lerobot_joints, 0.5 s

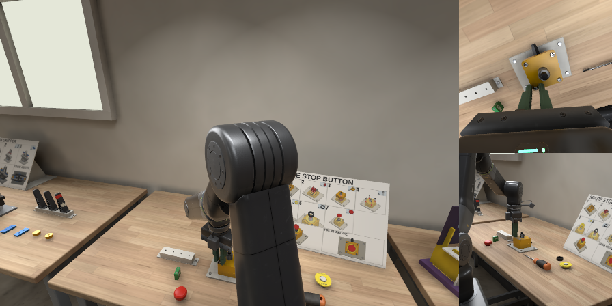R joints -51 30 94 0 57 -124, 391 302 69, 0 0 -100, -8 -100 0, 14. Torso joints 416. Base. Camera -85 42 639, 85 40 -34, 43 -90 0
{"j1.pos": -50.8, "j2.pos": 29.8, "j3.pos": 93.7, "j4.pos": -0.2, "j5.pos": 56.5, "j6.pos": -124.4, "grip.pos": 13, "t1.pos": 415.7, "forward.pos": 0.0, "left.pos": 0.0, "turn_left.pos": 0.0}

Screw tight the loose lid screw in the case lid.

{"j1.pos": -50.7, "j2.pos": 29.7, "j3.pos": 93.8, "j4.pos": 0.2, "j5.pos": 56.5, "j6.pos": -167.2, "grip.pos": 0, "t1.pos": 415.7, "forward.pos": 0.1, "left.pos": 0.1, "turn_left.pos": 0.0}
